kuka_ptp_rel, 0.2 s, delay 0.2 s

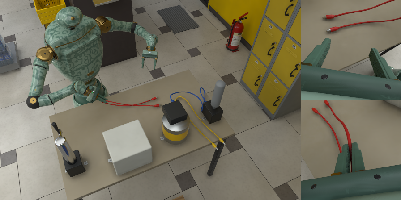R joints 61 51 -83 133 30 -63 -103, 462 -90 127, 67 47 -57, 58 -82 1, 6. L joints 6 59 7 113 -103 72 -63, 471 318 171, 48 -66 -57, -81 -58 -1, 78. Torso joints 312. Base. Camera 1523 -604 1564, -46 41 -79, 69 72 -3

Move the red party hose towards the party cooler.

R: PTP_REL {A1 -3.40, A2 0.90, A3 1.14, A4 -4.39, A5 -3.68, A6 7.87, A7 2.31}
R: GRIP(0.0)
L: PTP_REL {A1 -0.04, A2 -0.01, A3 0.05, A4 -0.09, A5 0.08, A6 0.02, A7 -0.13}
SET_base({forward 0.0, left 0.3, turn_left -0.01})
